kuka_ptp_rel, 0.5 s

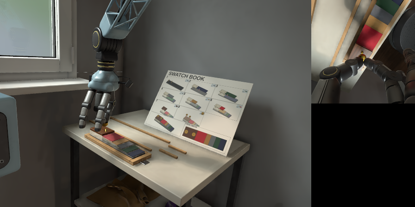R joints 20 58 56 111 -65 50 -125, 635 219 899, 0 0 -100, -96 -28 0, 0, tips 0 -12 176, 30 99 175, 0 11 178, -30 95 176. Torso joints 568. Camera 70 -338 1158, 83 50 -24, 53 -84 9

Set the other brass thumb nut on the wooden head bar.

PTP_REL {A1 -0.04, A2 0.59, A3 -0.73, A4 -0.32, A5 -0.48, A6 -0.22, A7 -0.54}
